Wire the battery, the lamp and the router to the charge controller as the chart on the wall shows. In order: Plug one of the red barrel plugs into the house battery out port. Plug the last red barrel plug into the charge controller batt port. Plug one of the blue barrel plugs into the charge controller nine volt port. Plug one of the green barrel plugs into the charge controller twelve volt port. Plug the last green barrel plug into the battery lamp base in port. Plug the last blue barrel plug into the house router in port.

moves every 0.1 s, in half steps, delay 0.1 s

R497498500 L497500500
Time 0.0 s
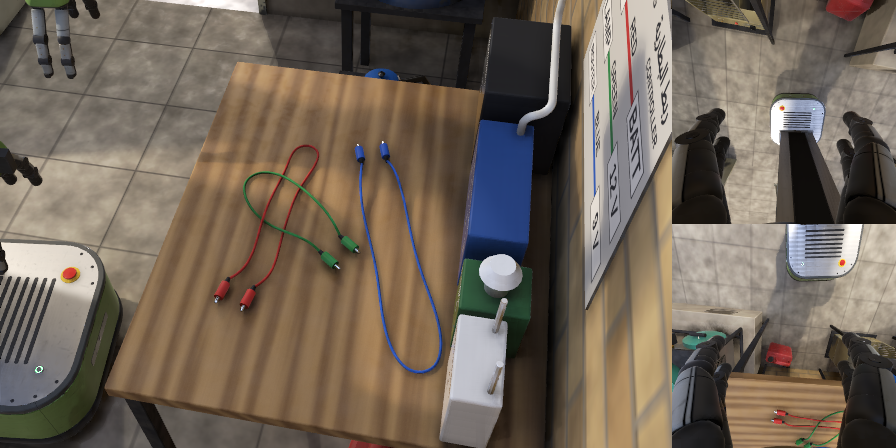C553 R388698406500600500506500600126t518426647i518574647m482574647r482426647e318662424 L391698499500600500494500400126t518574647i518426647m482426647r482574647e322658523

B502499503
B509497511
R500500500 L500498500 B519494522
B528492533
B537489543
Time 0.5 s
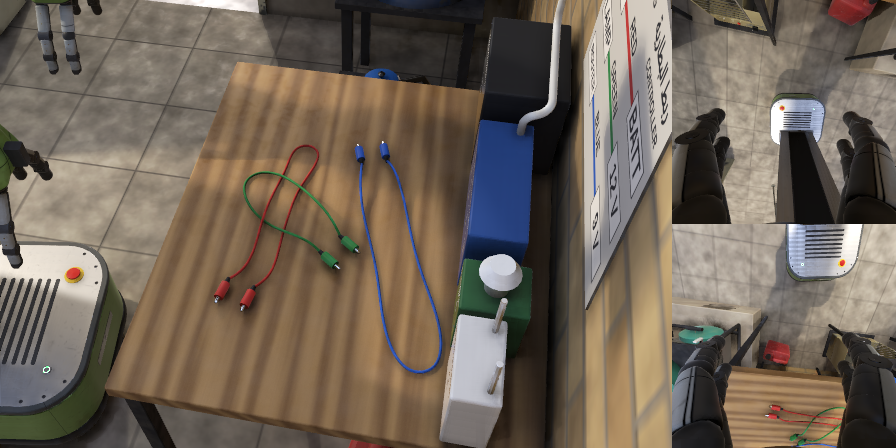C553 R395697409501600500502500600126t518426647i518574647m482574647r482426647e323662423 L393697502501600500498500400126t518574647i518426647m482426647r482574647e324658523

B545487552
B551486560
B556485566
B559484570
B561484572
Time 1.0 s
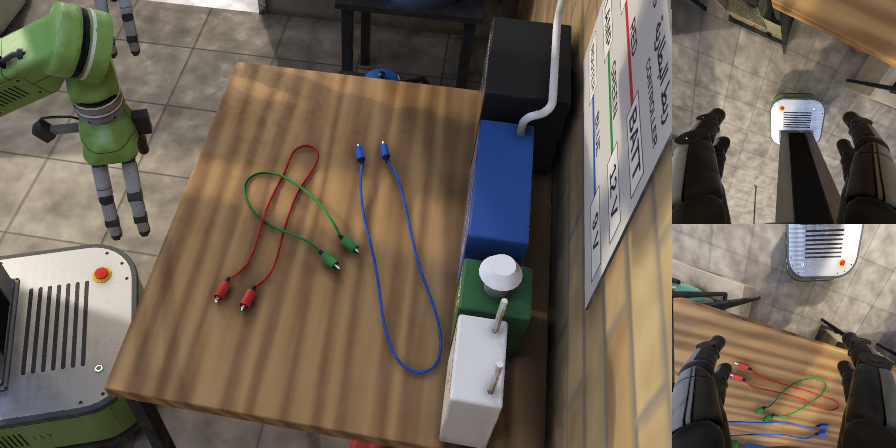C553 R433698422500600500482500598126t518426647i518574647m482574647r482426647e356662422 L412698513500600500518500402126t518574647i518426647m482426647r482574647e337658520

B562484572
B561484571
B558485568
B553486563
B548487557
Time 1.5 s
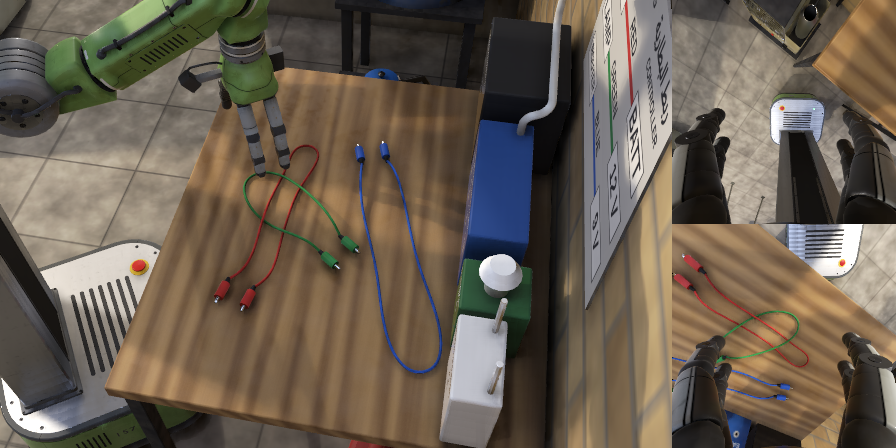C553 R473698450500600500458500591126t518426647i518574647m482574647r482426647e399661431 L431698533500600500542500409126t518574647i518426647m482426647r482574647e356658521

B541488549
B533490539
B523493528
B514496517
hold
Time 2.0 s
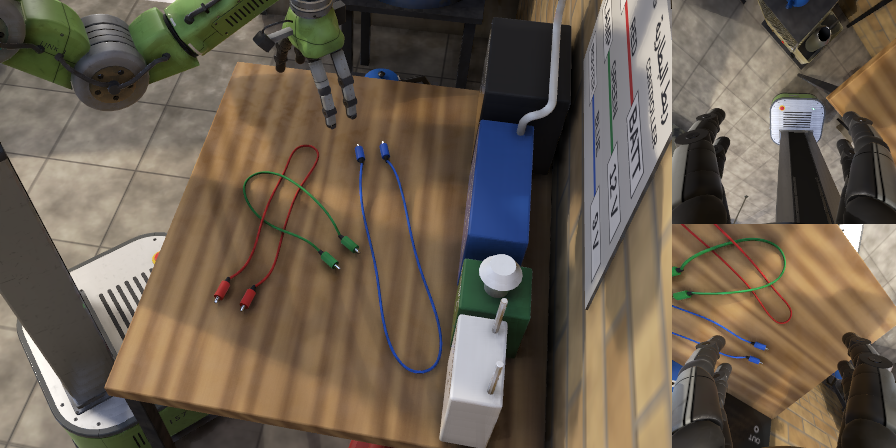C553 R492698471499600500445500583126t518426647i518574647m482574647r482426647e424661442 L438698547500600500555500417126t518574647i518426647m482426647r482574647e367658523

hold
hold
hold
hold
hold
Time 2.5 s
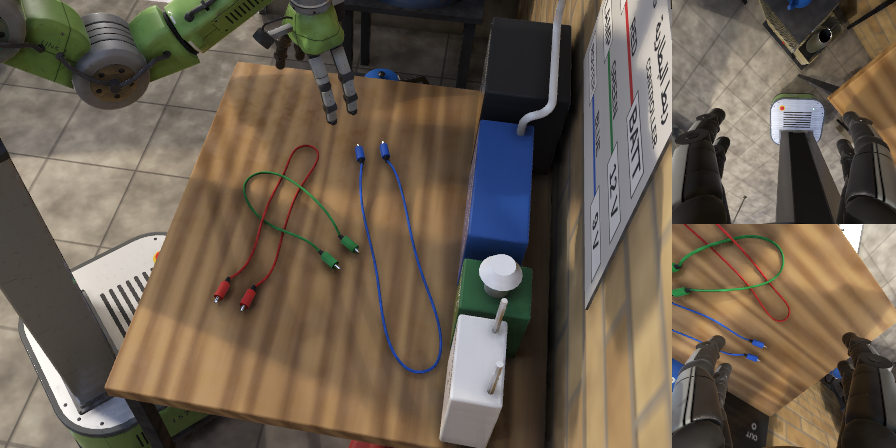C553 R492698471500600500444500583126t518426647i518574647m482574647r482426647e426661443 L437698547500600500556500417126t518574647i518426647m482426647r482574647e368658524

hold
hold
hold
R494504485500514500500t500501500i500499500m500499500r500501500
R495514471500530500500t500507500i500494500m500494500r500506500e488504493
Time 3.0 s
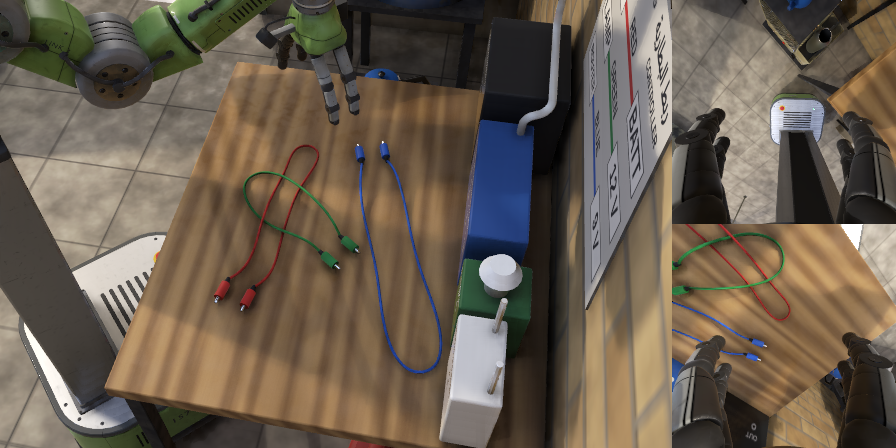C553 R492698471500600500445500583126t518426647i518574647m482574647r482426647e426662443 L438698547500600500556500417126t518574647i518426647m482426647r482574647e368658524

R495524454500546500500t500512500i500488500m500488500r500512500e477504490
R495530441499560502500t500511500i500489500m500489500r500511500e473506489
R493528430499572502500t500509499i500489499m500489499r500511499e472508491
R490522424499580502500t500506500i500489500m500489500r500511500
R485516421499584502500t500505500i500489500m500489500r500511500
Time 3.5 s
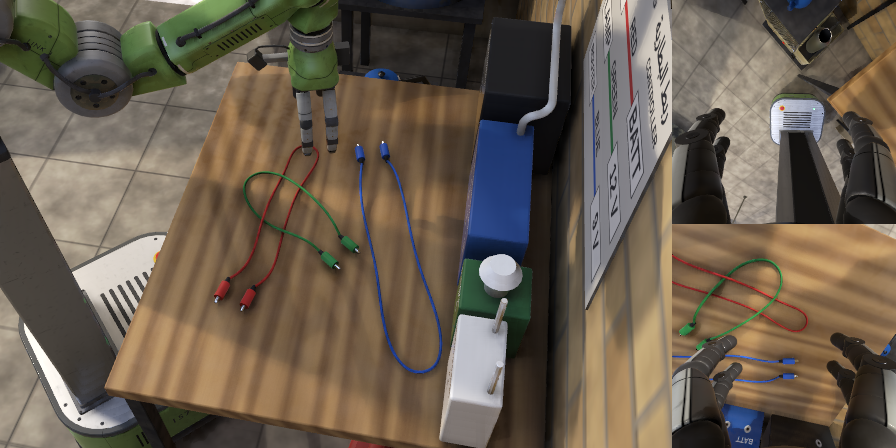C553 R491704457499600500492499600102t518441647i518559647m482559647r482442647e421663441 L438698547500600500556500417126t518574647i518426647m482426647r482574647e368658524

R482508418499584502500t500505500i500488500m500488500r500512500
R477504417499584502500t500507500i500489500m500489500r500511500
R498500499500500500500t500508500i500489500m500489500r500511500
R507498533t500508500i500488500m500488500r500512500
Rt500509500i500488500m500488500r500512500
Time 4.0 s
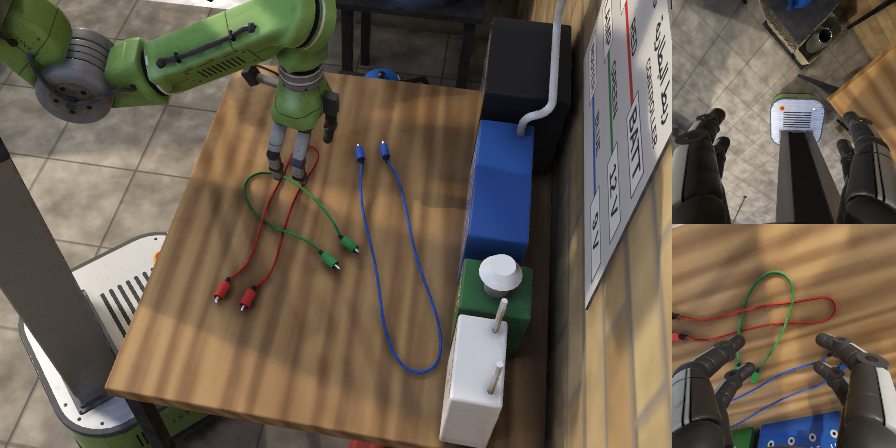C553 R489706446498600502533499595075t518451647i518542647m482542647r482458647e416666441 L438698547500600500556500417126t518574647i518426647m482426647r482574647e368658524

Rt500509500i500488500m500488500r500512500
Rt500509500i500488500m500488500r500512500
Rt500511500i500493500m500493500r500507500
Rt500512500i500494500m500494500r500506500
Rt500512500i500496500m500496500r500504500
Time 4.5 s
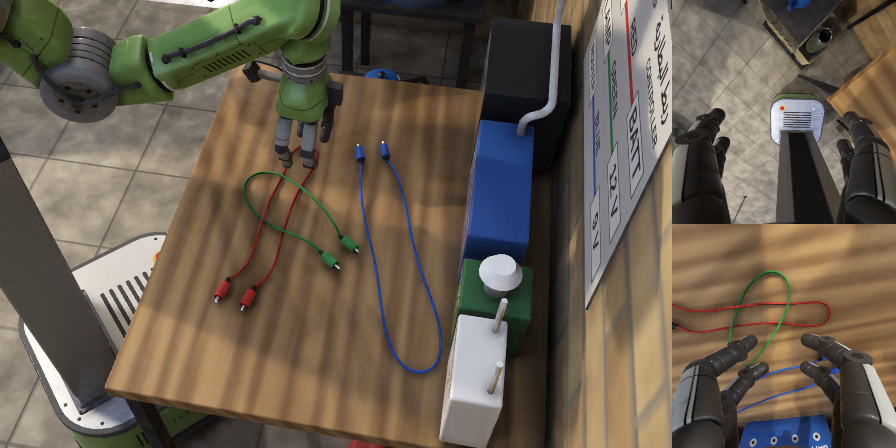C553 R489706447498600501530499595045t518465647i518526647m482526647r482473647e417666441 L438698547500600500556500417126t518574647i518426647m482426647r482574647e368658524

Rt500503499i500494498m500494498r500506498
Rt500512496i500479493m500479493r500521493
Rt500504500i500499500m500499500r500501500
R502502491500508500500t500510498i500490497m500490497r500510497
R505508476500520500500t500498502i500510503m500510503r500490503e503500502
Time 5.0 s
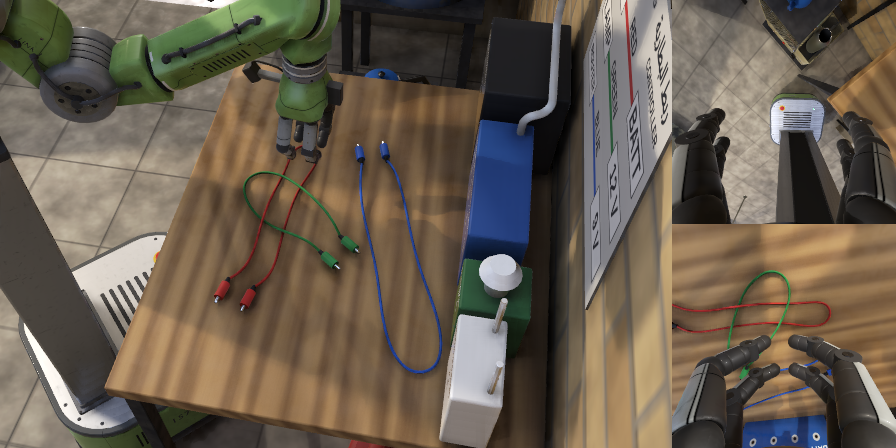C553 R489706447498600501530499595020t518479645i518515644m482515644r482485644e417666441 L438698547500600500556500417126t518574647i518426647m482426647r482574647e368658524

R511510456500538500500e508500503
R516506439500554500500e515502504
R512502424500568500500e519506502
R502502414500578500500e514502501
R485502411502582501500e502498501
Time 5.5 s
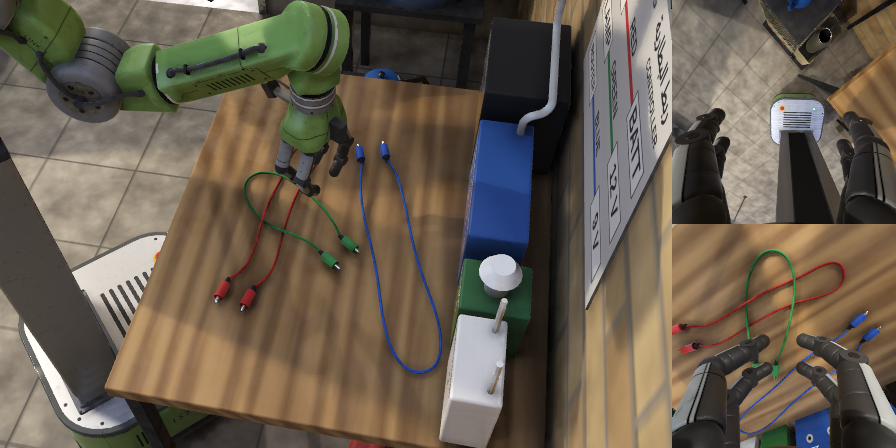C553 R492708432498600503568499573029t518477646i518522646m482522646r482478646e420666441 L438698547500600500556500417126t518574647i518426647m482426647r482574647e368658524

R468500413499584502500
R451502415499586502500
R440504417499586502500
R435510423500580500500
R440520434500570500500
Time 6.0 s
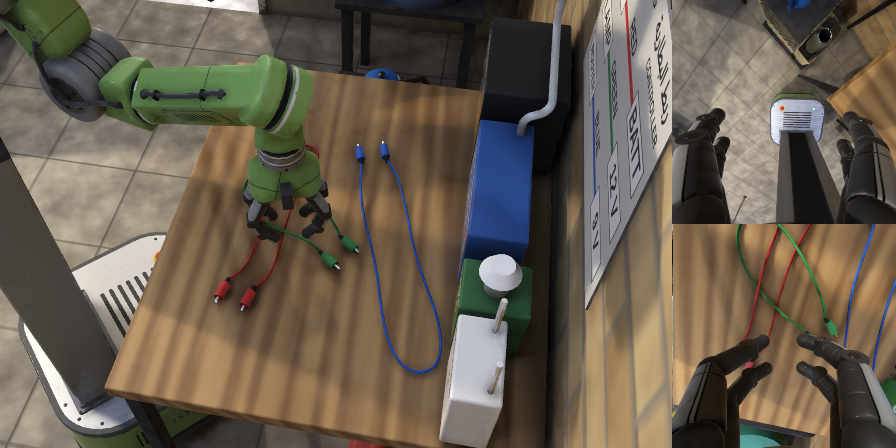C553 R482709410500600505600499506029t518477647i518522646m482522646r482478646e418667443 L438698547500600500556500417126t518574647i518426647m482426647r482574647e368658524

R449528449499556502500
R461530465499544502500
R473528482499528502500
R483520492
R490512497499502502500
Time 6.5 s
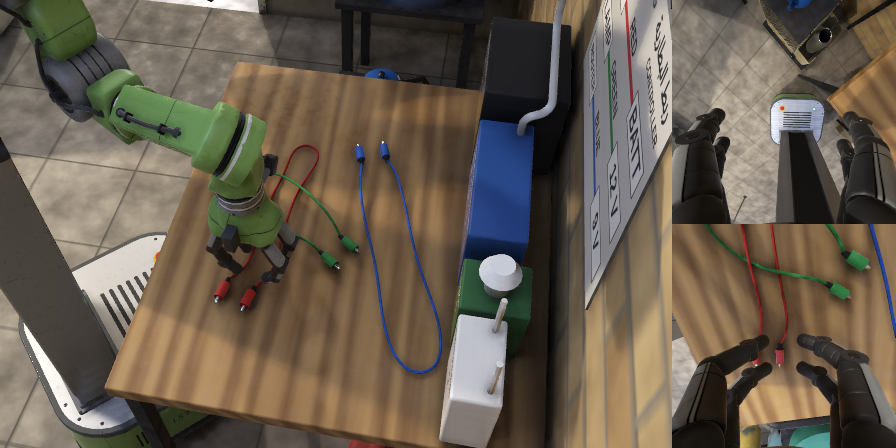C553 R472716401502600505594500466029t518477647i518522646m482522646r482478646e415672447 L438698547500600500556500417126t518574647i518426647m482426647r482574647e368658524

hold
hold
hold
hold
R497510498501504498500t500503500i500498500m500498500r500502500
R495520496501508498500r500503500
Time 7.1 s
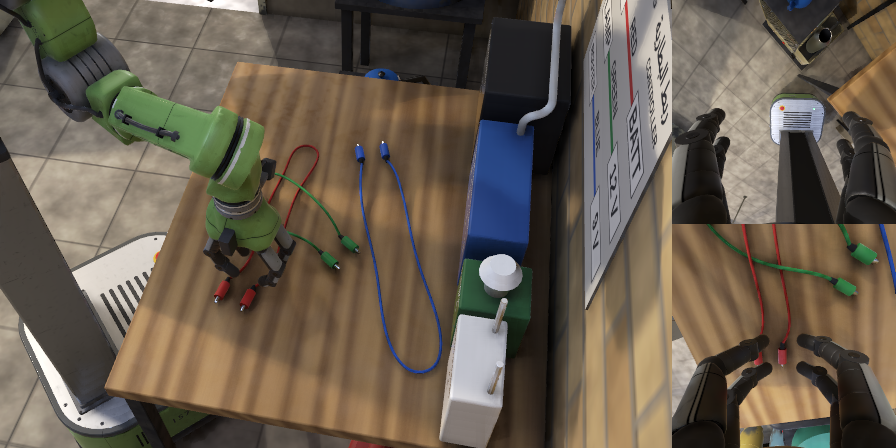C553 R471717400502600505594500466029t518477647i518522646m482522646r482478646e414672448 L438698547500600500556500417126t518574647i518426647m482426647r482574647e368658524

R494530495503512500500t500509497i500487496m500487496r500513496
R495532496503512500500t500503500i500497500m500497500r500503500
R495534496504512498500t500508498i500490497m500490497r500510497
R498530496502512497500t500498501i500504502m500504502r500496502
R498526499501508498500t500498501
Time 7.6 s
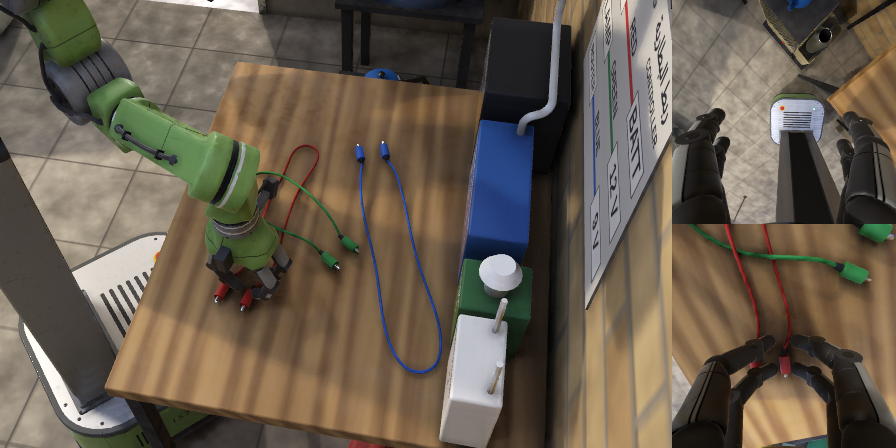C553 R470725399503600508590500456012t518485645i518514644m482514644r482487644e414675448 L438698547500600500556500417126t518574647i518426647m482426647r482574647e368658524

R498518499
R497512500500502500500t500498501
R497508500
Rr500499501
Rt500503500i500498500m500499501r500501501
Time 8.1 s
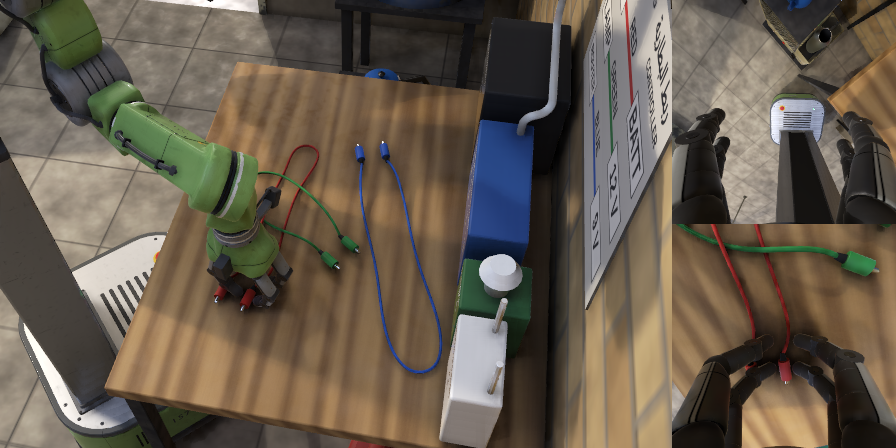C553 R470728399504600507588500453021t518482647i518518646m482518646r482483646e414676449 L438698547500600500556500417126t518574647i518426647m482426647r482574647e368658524

Rt500505500i500496500m500497501r500503501
Rt500505500
Rt500505500i500496500m500496500r500504500
R499510502t500505500i500496500m500495500r500505500
Rt500505500i500496500
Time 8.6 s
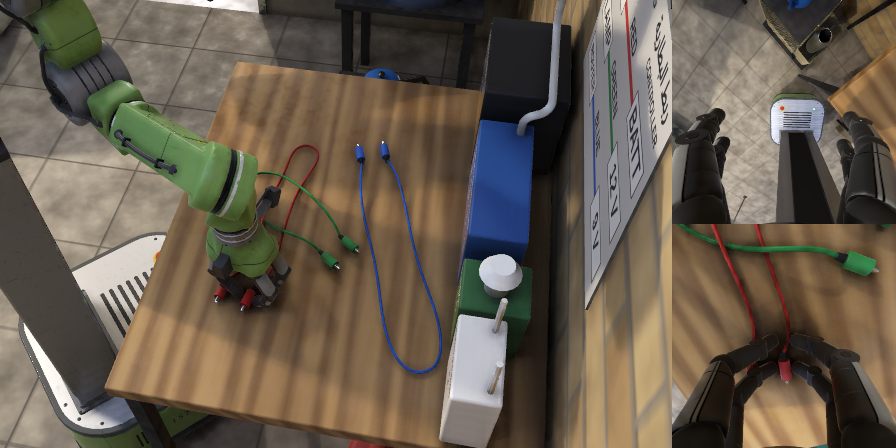C553 R470728399504600507588500453010t518488647i518514646m482516646r482484646e414676449 L438698547500600500556500417126t518574647i518426647m482426647r482574647e368658524

Rt500505500i500496500m500496500r500504500
Rt500505500i500496500m500496500r500504500
Rt500505500i500495500m500495500r500499500
Rt500505500i500495500m500501500
Rt500505500i500495500m500501500
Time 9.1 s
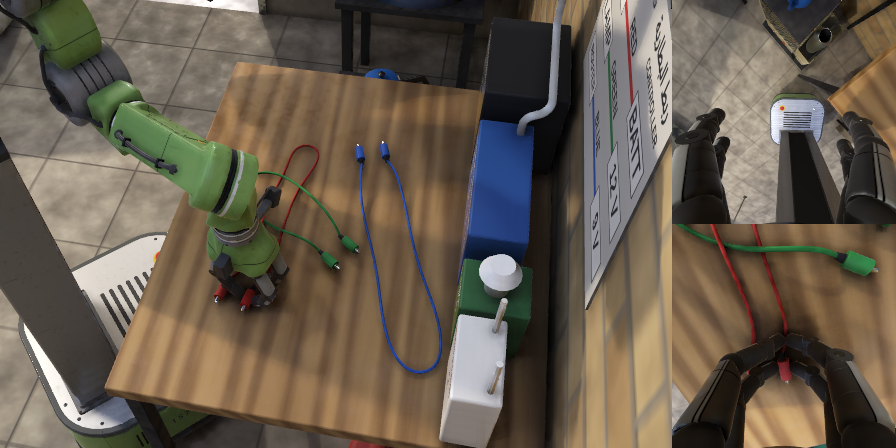C553 R470728399504600507588499453000t518495647i518510647m482514646r482486646e414676449 L438698547500600500556500417126t518574647i518426647m482426647r482574647e368658524

Rt500505499i500494499
Ri500492499r500498501
R496506502t500503499m500502501
R497502500t500511495i500485493m500490497r500509497
R499492502t500519489i500473484m500479490r500521490
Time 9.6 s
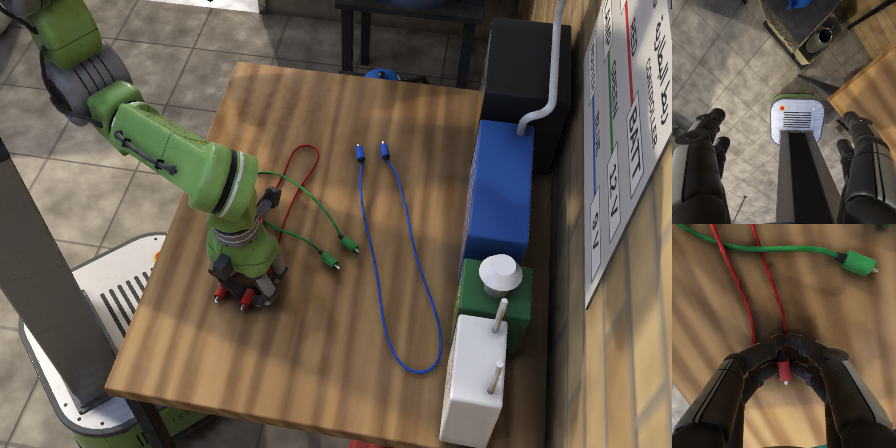C553 R470728399504600507588500453000t518496648i518509649m482514646r482485646e414676449 L438698547500600500556500417126t518574647i518426647m482426647r482574647e368658524

R499480502t500526483i500465476m500469483r500530483
R499468502t500526484m500471484r500529484
R497464500i500466478r500528485
R497466500t500523486
R497474500
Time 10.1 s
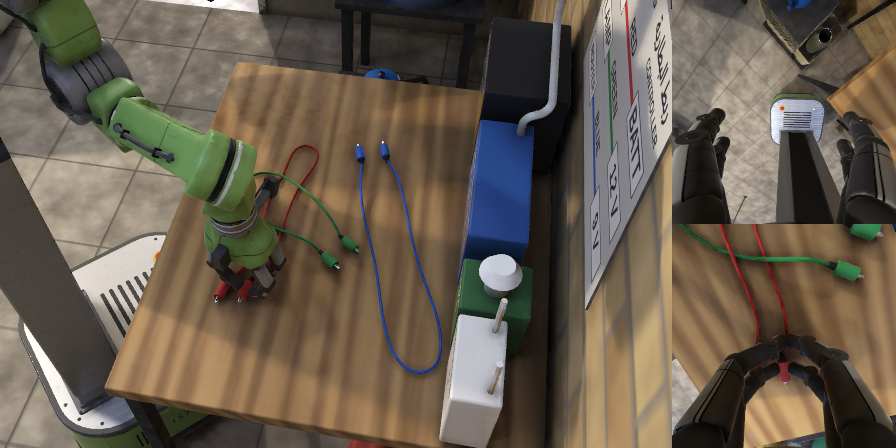C553 R470722399504600508588500453000t518499647i518507648m482511645r482488645e414675449 L438698547500600500556500417126t518574647i518426647m482426647r482574647e368658524

R500486500
R501492498
hold
R497498500
hold
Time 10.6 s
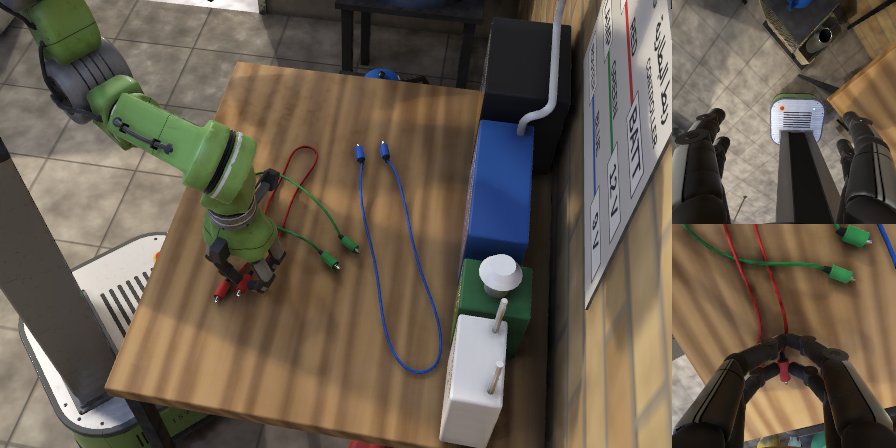C553 R470719399504600508588500453000t518498647i518508648m482511645r482488645e415674448 L438698547500600500556500417126t518574647i518426647m482426647r482574647e368658524

hold
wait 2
R500498503500498500500
R508492516500492500500t500527482i500461472m500468480r500533481
R519486535498484499500i500460470m500466479r500534479
R530482560498476499500t500528481i500459470
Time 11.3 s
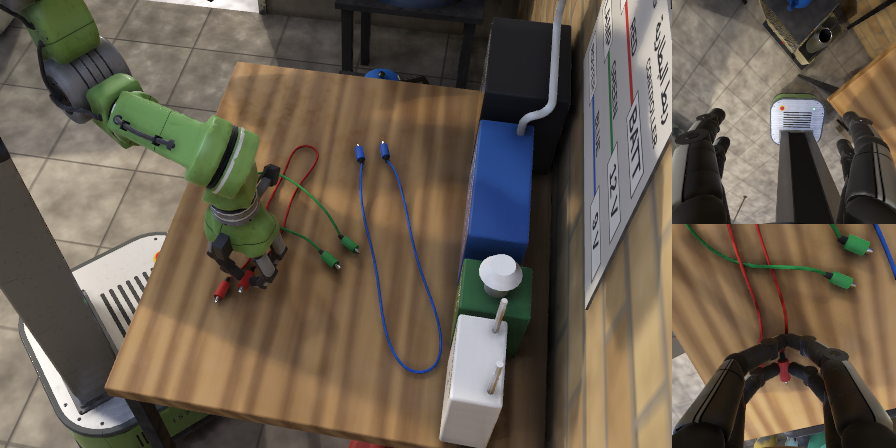C553 R471718401504600508590500457000t518499646i518508648m482511645r482488645e415673448 L438698547500600500556500417126t518574647i518426647m482426647r482574647e368658524

R536484582501468498500
R539488600501462498500
R541494611501458498500
R541496619501456498500
R539498620501454498500e504500475
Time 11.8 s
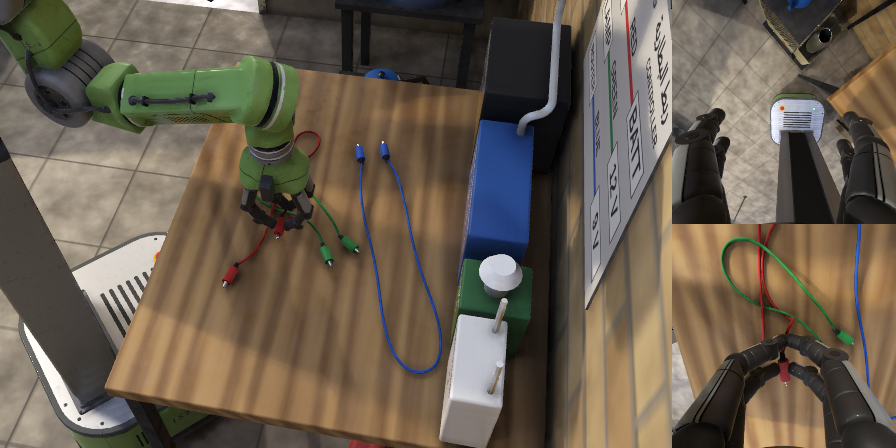C553 R481715425502600507599499487000t518499646i518508648m482511645r482488645e410673446 L438698547500600500556500417126t518574647i518426647m482426647r482574647e368658524

R537500621501454498500e515500476
R534500621502454497500e529504482
R529500620504454498500e538506489
R529498620504454498500e548506499
R531498621504456498500e557504508
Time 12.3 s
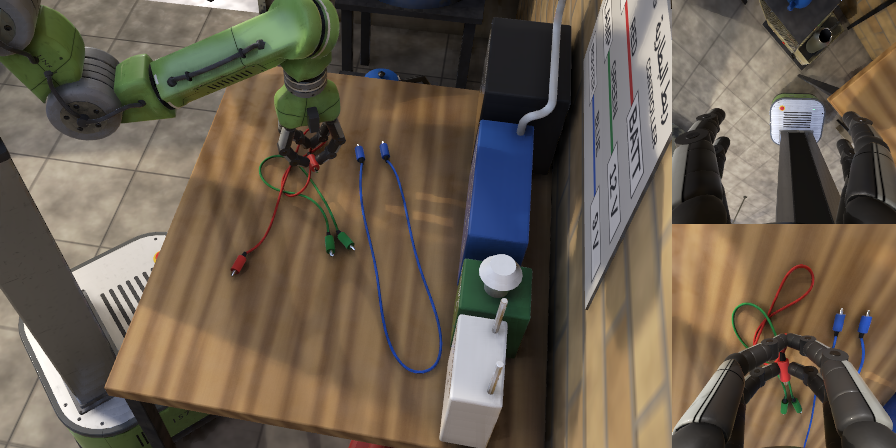C553 R490715456499600507596499527000t518499646i518508648m482511645r482488645e416673441 L438698547500600500556500417126t518574647i518426647m482426647r482574647e368658524

R533498618502456497500e565502520
R541498614502454497500e573496533
R552498610504454498500e580490543
R563498603504454498500
R575498592504456498500
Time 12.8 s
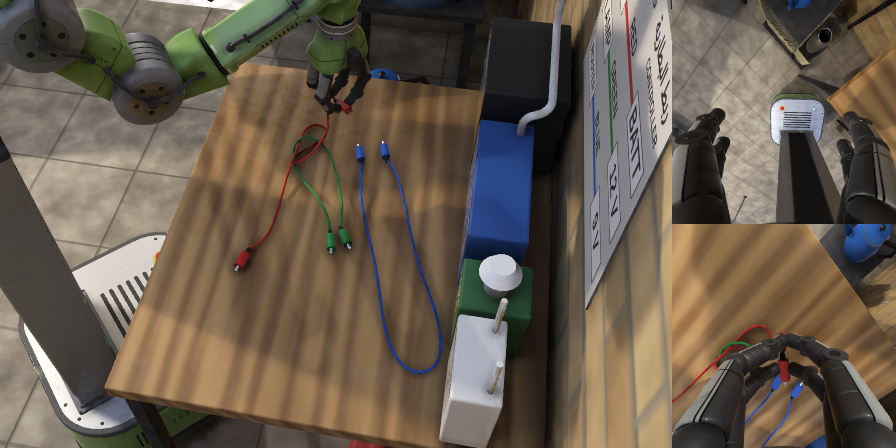C553 R501715485497600507578497563000t518499646i518508648m482511645r482488645e434673447 L438698547500600500556500417126t518574647i518426647m482426647r482574647e368658524

R591496572504456498500
R605496550504454498500
R616498515502454497500
R620500491502456497500
R608504477502462497500
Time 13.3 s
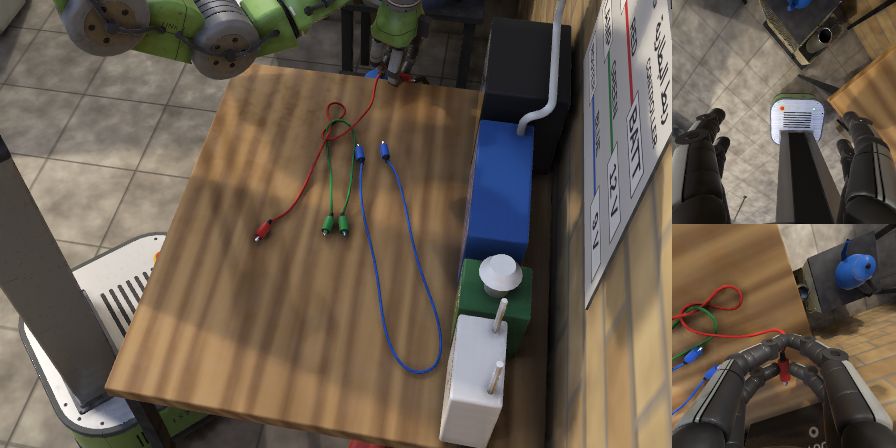C553 R527716499495600506547497588000t518499646i518508648m482511645r482488645e459665460 L438698547500600500556500417126t518574647i518426647m482426647r482574647e368658524

R591506476502468497500
R569508479502476497500
R549506485502482497500
R530506490
R518502493
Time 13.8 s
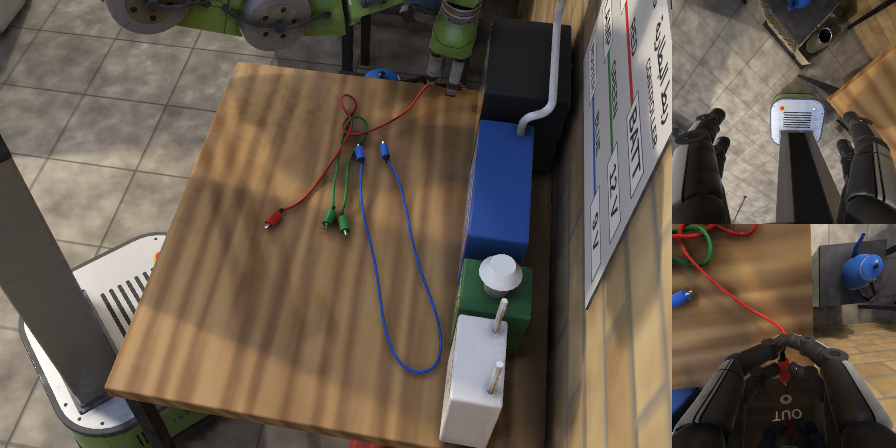C553 R546718494493600507525495597000t518499646i518508648m482511645r482488645e477654463 L438698547500600500556500417126t518574647i518426647m482426647r482574647e368658524

hold
hold
R498498499
hold
hold
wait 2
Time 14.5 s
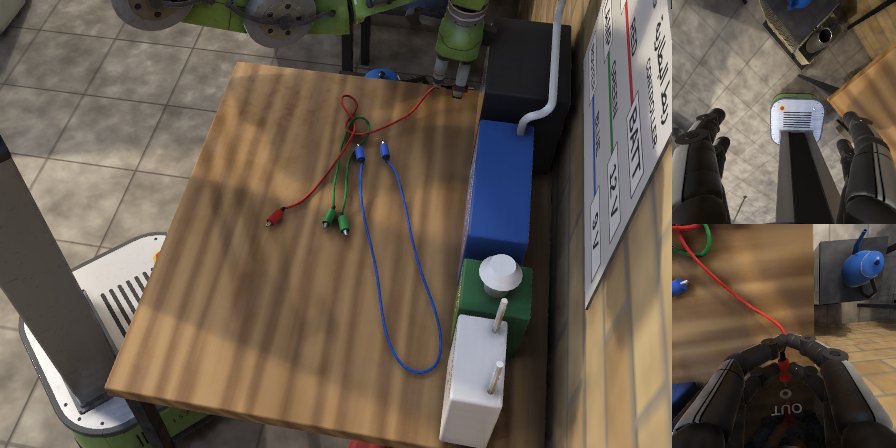C553 R548719494494600507525495597000t518499646i518508648m482511645r482488645e479653463 L438698547500600500556500417126t518574647i518426647m482426647r482574647e368658524

R496496499
hold
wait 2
R502498497498498499500
R508498493
R510498493
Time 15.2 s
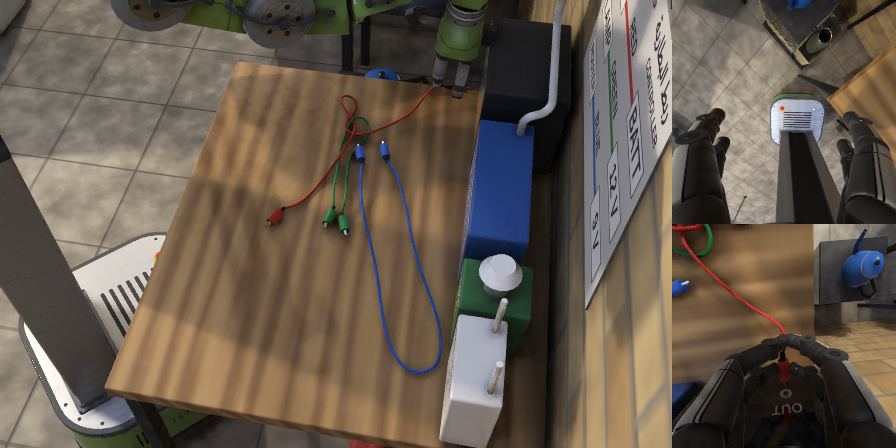C553 R548718494495600507525495597000t518499646i518508648m482511645r482488645e479653463 L438698547500600500556500417126t518574647i518426647m482426647r482574647e368658524

R511498496
R511498496
R510498497500500497500
R508494499499500492500
R508494499498500489500
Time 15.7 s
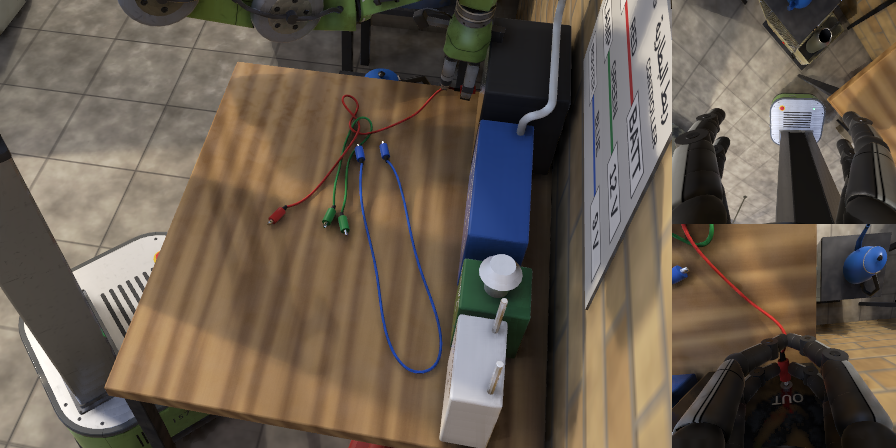C553 R551718492495600506524495597000t518499646i518508648m482511645r482488645e481651463 L438698547500600500556500417126t518574647i518426647m482426647r482574647e368658524

R512492497497500488500
R515492496498502489500
R518494496
R519494495499500494500
R518494496
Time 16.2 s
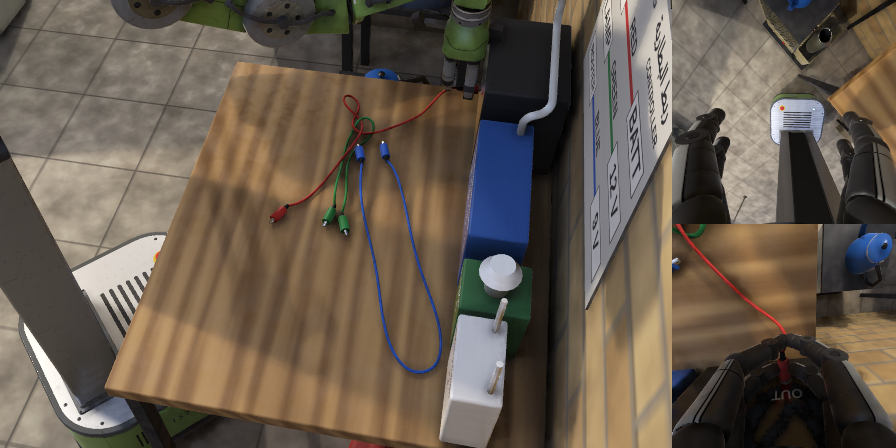C553 R552718492502600505525495597000t518499646i518508648m482511645r482488645e479653463 L438698547500600500556500417126t518574647i518426647m482426647r482574647e368658524

R512494497
hold
hold
R511494496
R509494494499500494500
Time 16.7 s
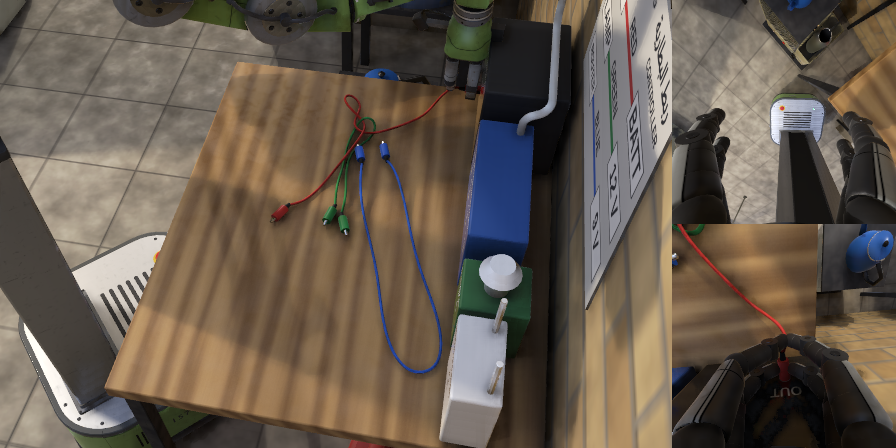C553 R553718492502600505525495597000t518499646i518508648m482511645r482488645e480652463 L438698547500600500556500417126t518574647i518426647m482426647r482574647e368658524

R509494494499500492500
R511494496499500492500
hold
R512494494
hold
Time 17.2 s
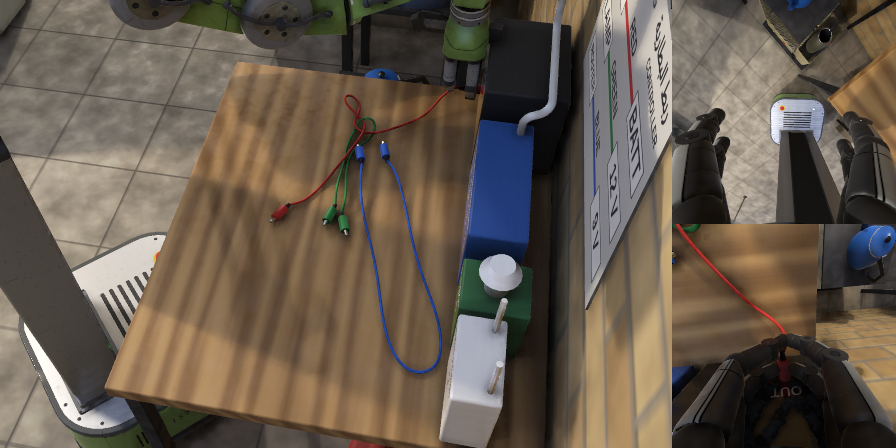C553 R553718492505600504525495597000t518499646i518508648m482511645r482488645e478654463 L438698547500600500556500417126t518574647i518426647m482426647r482574647e368658524

hold
R505494496
R497496498
R496498499
R493498500500500497500m500466478
hold
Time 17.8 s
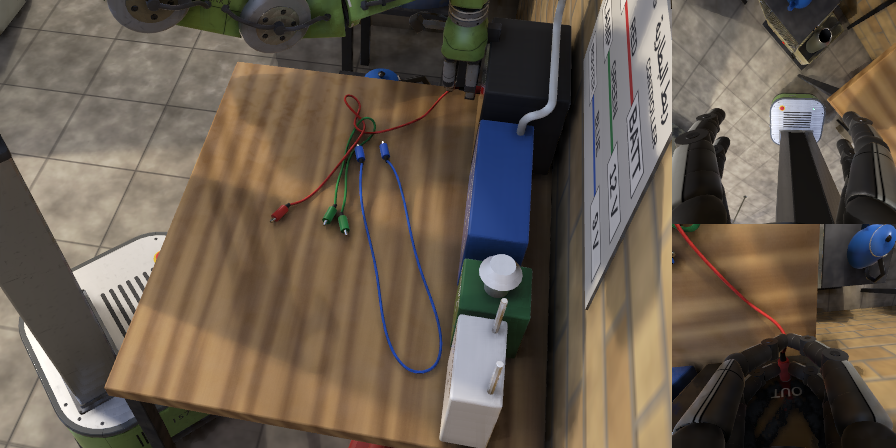C553 R553719492506600504524495597000t518499646i518508648m482511645r482488645e477655462 L438698547500600500556500417126t518574647i518426647m482426647r482574647e368658524

hold
hold
hold
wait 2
R497496500t500522485i500465475m500470482r500529483
Rt500504494i500484489m500487493r500513494
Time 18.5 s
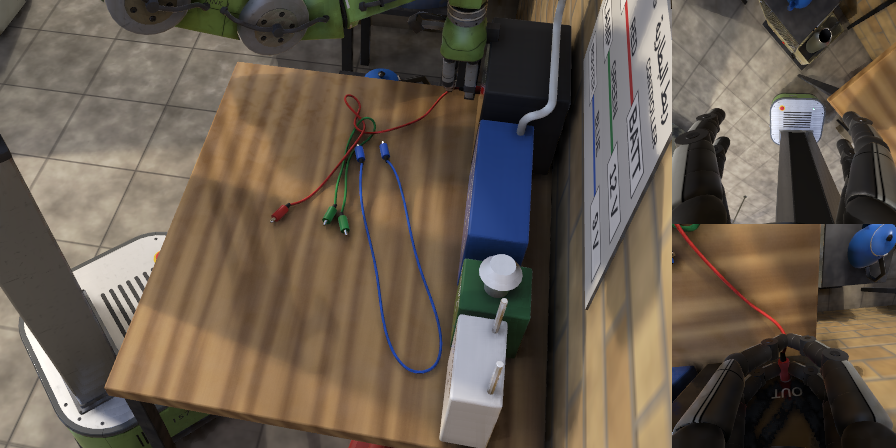C553 R553719492506600504524495597000t518499646i518508648m482511645r482489645e476655462 L438698547500600500556500417126t518574647i518426647m482426647r482574647e368658524

R498496499t500484500i500508498m500506500r500495501
Rt500481500i500515499m500511501r500489502
R500496500t500482502i500519501m500512502r500487502
R497494500i500513501
R491482498i500505501m500504501r500496501
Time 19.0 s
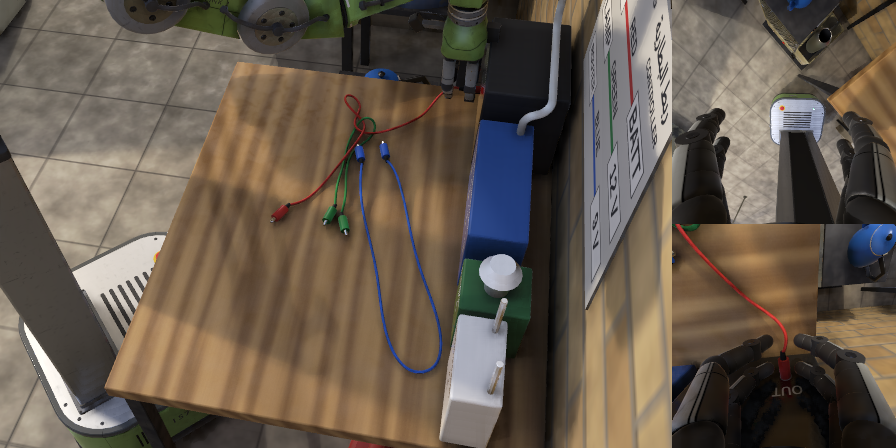C553 R553718492507600504524495597026t518479646i518522646m482522647r482478646e476655462 L438698547500600500556500417126t518574647i518426647m482426647r482574647e368658524

R481468495500504500500m500501500
R461458485500522500500i500499500m500499500r500501500
R439460471499542502500
R422472454499558504500
R412486444501568506500
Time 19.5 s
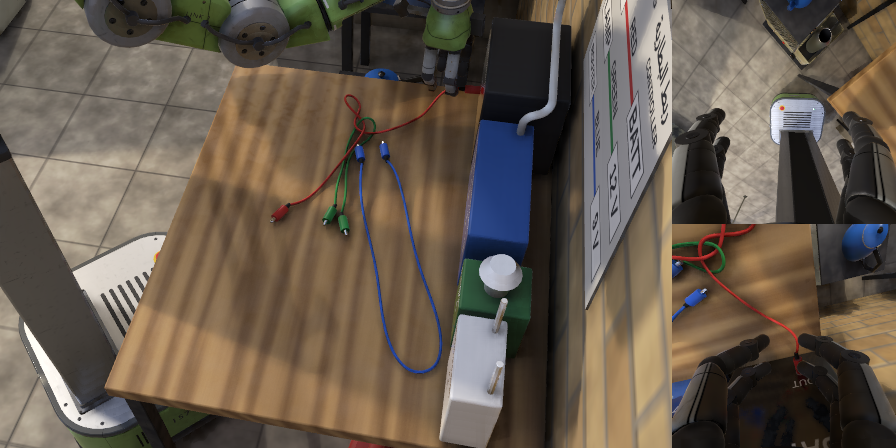C553 R544710488507600503543495590031t518477647i518524647m482523647r482476647e470659460 L438698547500600500556500417126t518574647i518426647m482426647r482574647e368658524

R409496438501572506500
R408498435500572507500
R412500434500572507500
R412500434501572506500
R414500432504572505500
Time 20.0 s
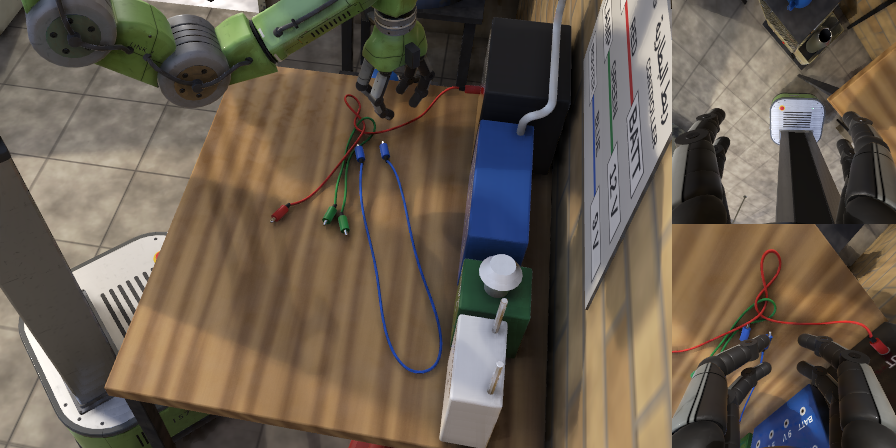C553 R521709472504600501588496548030t518477647i518523647m482523647r482476647e450668451 L438698547500600500556500417126t518574647i518426647m482426647r482574647e368658524

R412500431504572505500
R412502428504572505500
R413502426502572504500
R414504425502572504500
R416506426502572504500
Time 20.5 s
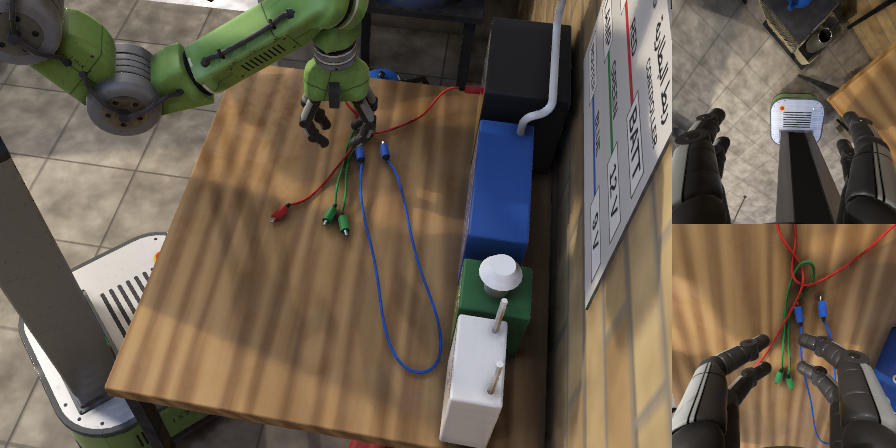C553 R499708454503600503599497487030t518477647i518523647m482523647r482476647e428673442 L438698547500600500556500417126t518574647i518426647m482426647r482574647e368658524

R424514432503566502500e415494496 Le500502500
R436522442503556502500
R454530455502544501500
R470534470499532502500
R485526484499518502500
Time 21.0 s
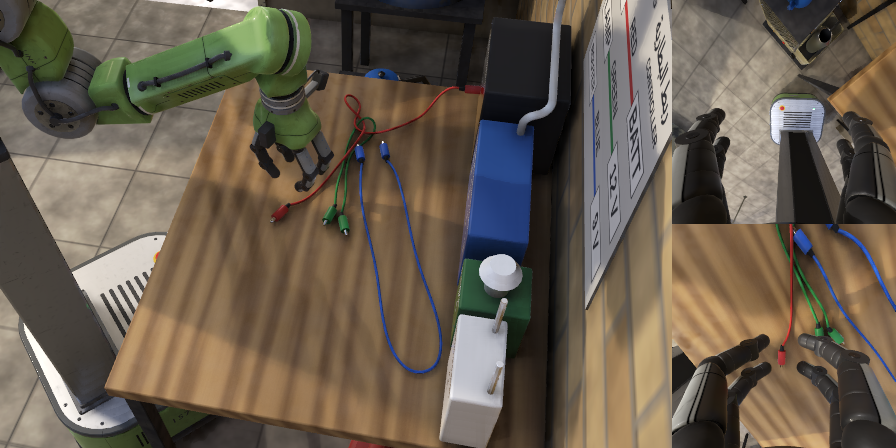C553 R483713440504600504581500441030t518477647i518523647m482523647r482476647e409674442 L438698547500600500556500417126t518574647i518426647m482426647r482574647e368659524

R493518492
hold
R497502498
hold
R498500499
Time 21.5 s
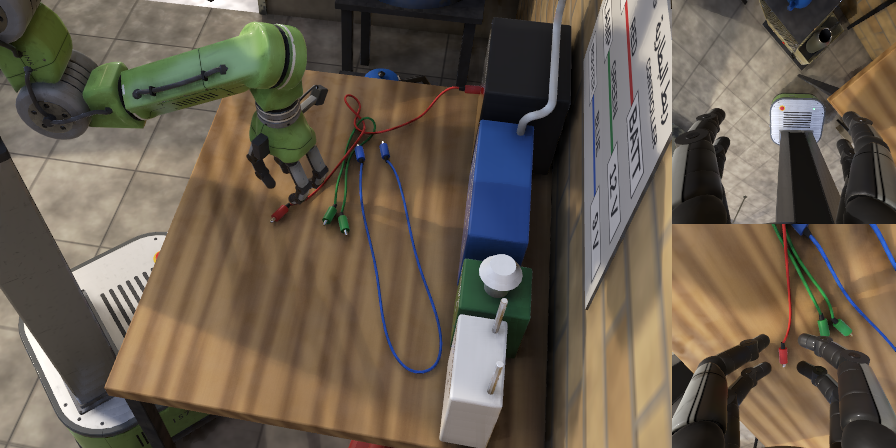C553 R482717438503600504577500437030t518477647i518523647m482523647r482476647e406675443 L438698547500600500556500417126t518574647i518426647m482426647r482574647e368659524

R498502499t500503500i500497500m500496500r500503500
R498510499501502498500t500503499i500497499m500495499r500504499
R497520498501506498500t500510497i500486496m500485495r500515495
R495528496502508497500t500503500i500497500m500498500r500503500
R494532495502508497500t500507498i500490497m500490497r500510497
